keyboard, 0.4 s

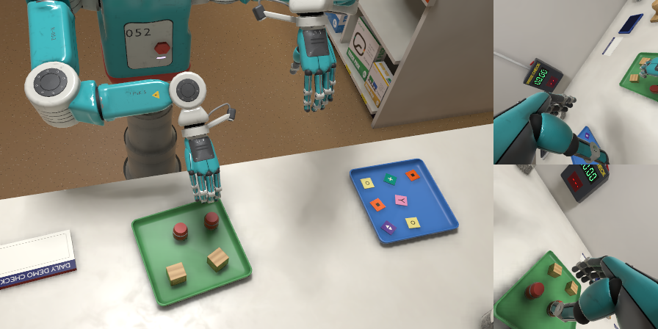R 15 712 477, 7 98 -20, 32 -21 -92, 43, tips 10 4 82, 14 58 82, 2 57 83, -8 58 80, -19 59 72. L 141 530 543, 0 100 0, -26 0 96, 63, tips 10 8 81, 14 -69 82, 3 -70 83, -8 -70 80, -19 -69 68. Camera 821, 9 80 59, 99 -11 0

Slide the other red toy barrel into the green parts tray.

R> a38 r33 w39
